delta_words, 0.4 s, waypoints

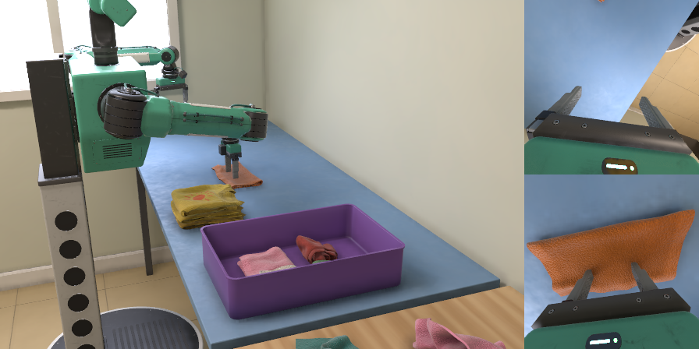R -129 717 2006, 0 100 0, 38 0 -93, 73. L -381 506 2240, -1 100 1, -84 0 -55, 110. Base. Camera 740, -1 34 94, 100 2 0

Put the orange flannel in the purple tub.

R down 2 L left 1 up 1 cw 1 B500500500
